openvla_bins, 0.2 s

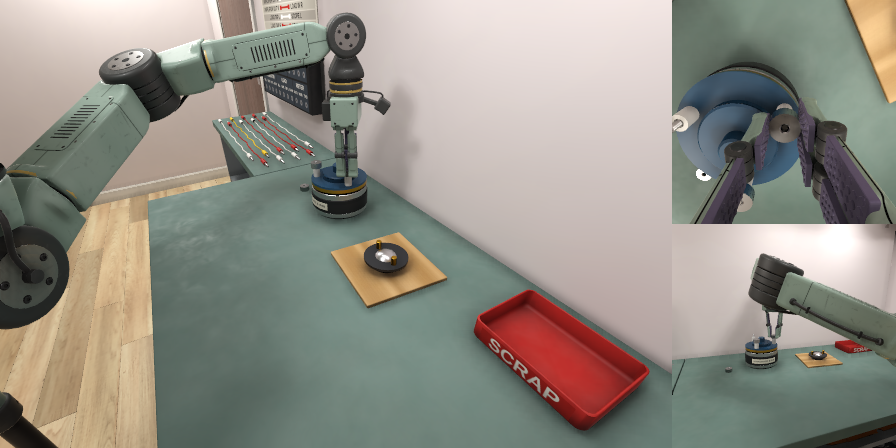R 26 -127 705, 4 84 54, -16 54 -83, 23. Base. Camera 403, -4 -84 -54

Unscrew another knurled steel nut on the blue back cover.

128 128 128 125 57 82 38 128 128 128
